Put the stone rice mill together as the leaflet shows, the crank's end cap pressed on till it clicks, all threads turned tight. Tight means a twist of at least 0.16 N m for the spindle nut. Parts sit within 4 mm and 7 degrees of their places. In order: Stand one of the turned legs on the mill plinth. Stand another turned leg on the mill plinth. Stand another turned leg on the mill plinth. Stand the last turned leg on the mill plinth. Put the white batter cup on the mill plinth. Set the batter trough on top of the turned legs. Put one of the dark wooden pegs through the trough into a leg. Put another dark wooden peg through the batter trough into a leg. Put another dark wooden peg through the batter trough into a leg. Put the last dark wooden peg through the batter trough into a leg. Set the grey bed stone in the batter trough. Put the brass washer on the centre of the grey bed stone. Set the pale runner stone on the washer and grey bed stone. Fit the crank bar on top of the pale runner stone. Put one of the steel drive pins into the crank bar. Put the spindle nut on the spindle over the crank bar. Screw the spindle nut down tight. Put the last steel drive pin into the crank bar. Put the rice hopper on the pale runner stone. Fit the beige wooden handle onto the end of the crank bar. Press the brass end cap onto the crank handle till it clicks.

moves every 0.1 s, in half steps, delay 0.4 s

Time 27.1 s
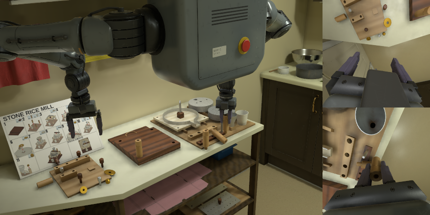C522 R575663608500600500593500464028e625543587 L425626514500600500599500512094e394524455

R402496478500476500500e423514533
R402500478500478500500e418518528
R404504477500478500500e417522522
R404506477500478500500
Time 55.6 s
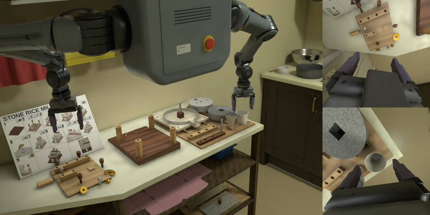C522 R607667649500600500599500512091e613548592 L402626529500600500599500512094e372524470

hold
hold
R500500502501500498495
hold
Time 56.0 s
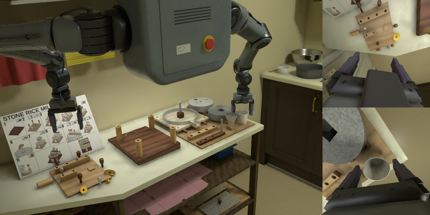C522 R607676649499600500599501512091e607556594 L402626528500600500599500512094e372524470

R500500500500500500500
hold
hold
R500500500500500500495
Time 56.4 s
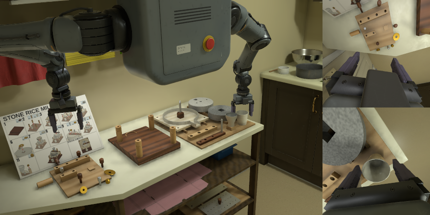C522 R607677649501600500599499512091e607557594 L402626528500600500599500512094e372524470

hold
R500500500500500500495
hold
R500500500500500500495
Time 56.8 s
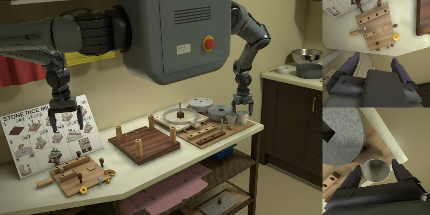C522 R607677649500600500599500512081e607557594 L402626528500600500599500512094e372524470

hold
R500500500500500500495
hold
R500500500500500500495
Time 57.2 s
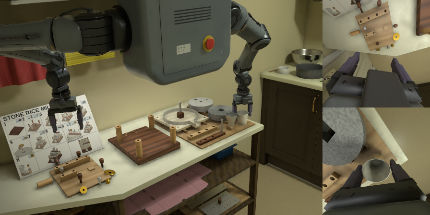C522 R607677649500600500599500512071e607557594 L402626528500600500599500512094e372524470

hold
hold
hold
hold
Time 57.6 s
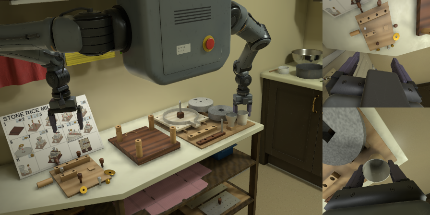C522 R607677649500600500599500512067e607557594 L402626528500600500599500512094e372524470

R500478500
R500454500
R502430501
R500420498
R500430500
R500452500
R500476500
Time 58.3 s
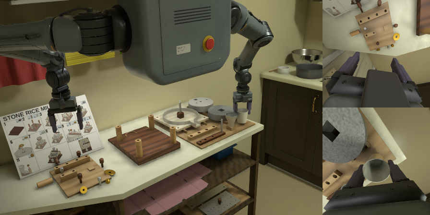C522 R607672649500600501599499512066e610552593 L402626528500600500599500512094e372524470

R500492500
hold
hold
B500499500
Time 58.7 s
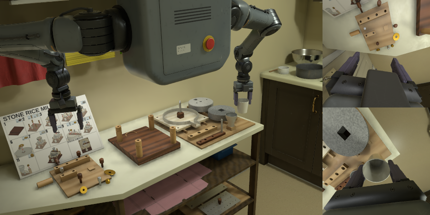C522 R607657649500600500599500512066e616541592 L402626528500600500599500512094e372524470

B505494500
B514486500
B524476500
B532467500
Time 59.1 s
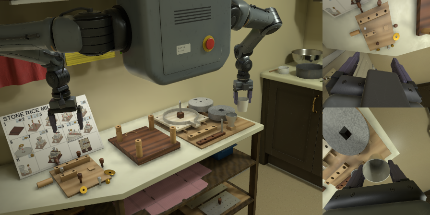C522 R607656649500600500599500512067e616540591 L402626528500600500599500512094e372524470

B538461500
B541458500
B541458500
B538461499
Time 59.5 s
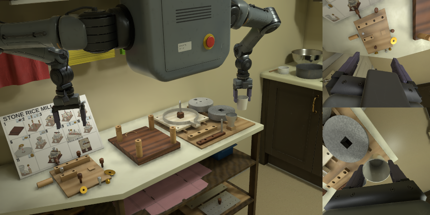C522 R609657659500600500599500512066e618540599 L404626539500600500599500512094e373524478

B533466499
B526473500
B517482500
B508492500
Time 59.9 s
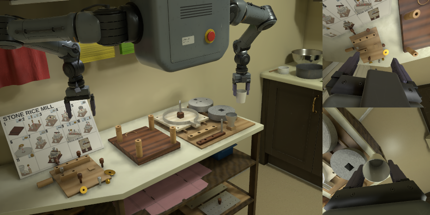C522 R613656685500600500599500512066e622540625 L409626565500600500599500512094e378524503

hold
hold
hold
hold
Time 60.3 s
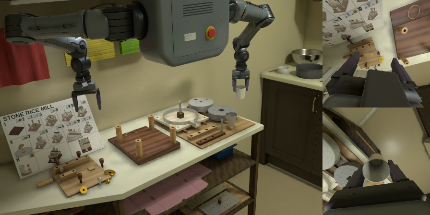C522 R616656700500600500599500512066e625540642 L411626580500600500599500512094e381524520

hold
R487480489
R469462474500498500500
R449458459500492500500
R427466443500486500500
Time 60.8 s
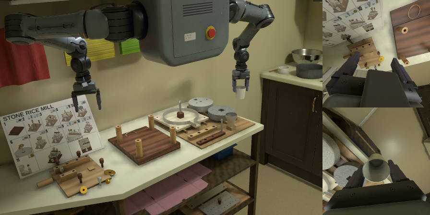C522 R616656699500600500599500512066e625540642 L411626579500600500599500512094e381524521

R417474437500484500500
R413478436498482500500
R411482439498480500500
R410484441498480500500
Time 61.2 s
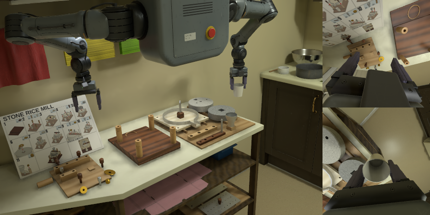C522 R610650694500600501599499514066e629532640 L411626579500600500599500512094e381524521

R410484441499482502500
R409484444499482502500
R407484446500480500500
R404486449500480500500
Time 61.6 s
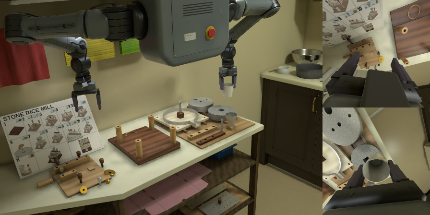C522 R590645680501600501596499528066e630528639 L411626579500600500599500512094e381524521

R404486451500482500500
R403484453500482500500
R403484453498480499500e438562535
R401484456498480499500e424548545
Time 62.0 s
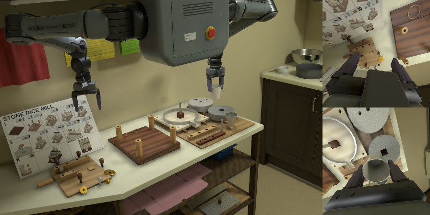C522 R570641667500600501591500542066e628534641 L411626579500600500599500512094e381524521

R398484460500482500500e411534550
R398488460500482500500e402516554
R399488464500480500500e392498554
R400488466500480500500e384488550
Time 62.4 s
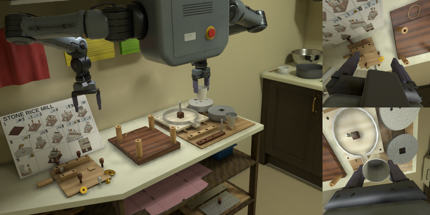C522 R548638656500600500583500555066e617548647 L411626579500600500599500512094e381524521

R398492467498482500500e378482541
R396494467498482500500e374476532
R395498472500480500500e372466524
R393502474500480500500e369462512
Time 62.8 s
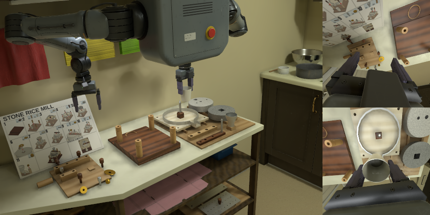C522 R526635647500600501574500567066e595552659 L411626579500600500599500512094e381524521

R394506476500482500500e373458501
R394512478500482502500e376452490
R395520484500480502500e386470478
R398528485500480500500e395498465
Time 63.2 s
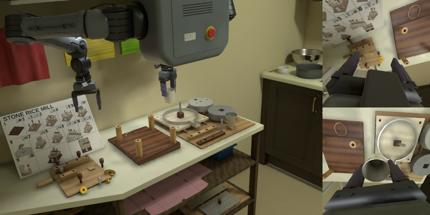C522 R502634640500600500563500577066e567546666 L411626579500600500599500512094e381524521

R402540486500482500500
R407552487500482502500
R418566491500480502500
R431580494500482502500
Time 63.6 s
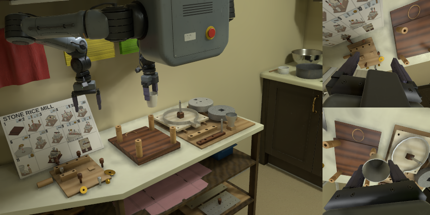C522 R479637636500600500551500586066e539538664 L411626579500600500599500512094e381524521

R450590496500490502500
R467594498500496502500
R481580498
R494558499
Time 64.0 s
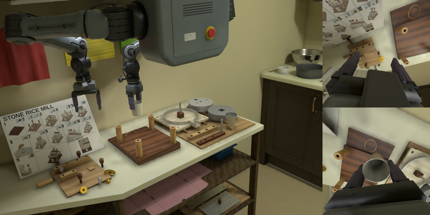C522 R458649633501600500538500593066e519544653 L411626579500600500599500512094e381524521

R500530502500500500500
hold
R500500500
hold
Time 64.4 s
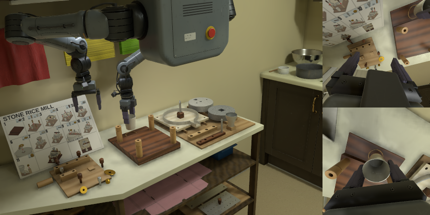C522 R449668632500600500533500594066e509556640 L411626579500600500599500512094e381524521

hold
hold
hold
R501506498
R503514495
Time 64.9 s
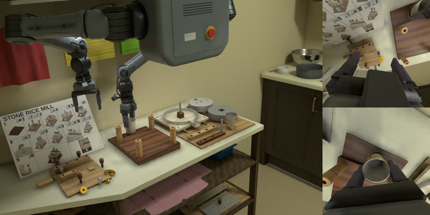C522 R449672632500600500533500594066e509558637 L411626579500600500599500512094e381524521

R503516495
R501516498
R500514500
R500512500
R498508500502500500500
hold
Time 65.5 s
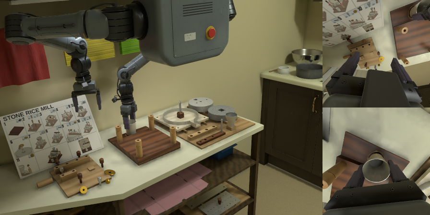C522 R450674631500600500533500594066e508560636 L411626579500600500599500512094e381524521

hold
hold
R502506501500500500518
hold
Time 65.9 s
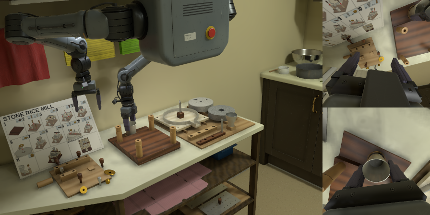C522 R450676631500600500533500594066e508561634 L411626579500600500599500512094e381524521

hold
R500504500
hold
hold
hold
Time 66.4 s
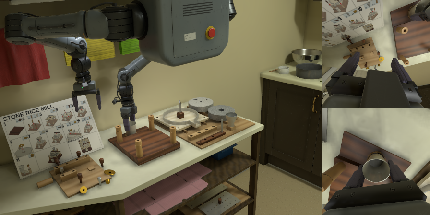C522 R450676631500600500533500595066e508561635 L411626579500600500599500512094e381524521

hold
R500476500
R502450501500504500495
R517436512500518500500
R533438517500536500500
